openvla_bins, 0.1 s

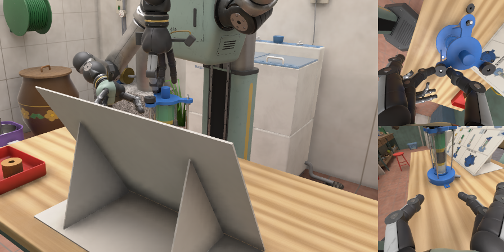R -186 -41 1075, 57 59 -57, -79 20 -58, 70, tips 0 -44 145, 23 103 129, 0 43 146, -23 102 129. L -81 -106 929, -1 94 35, -22 34 -91, 20, tips 0 19 144, 23 -78 145, 0 -18 146, -23 -88 141. Camera 438, 2 -94 -35

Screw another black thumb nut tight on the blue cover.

128 128 128 128 128 128 142 128 128 128 128 128 128 128 128 128 128 128 128 128 128 128 129 134 130 10 128 128 128 128 128 128 128 128 128 128 128 128
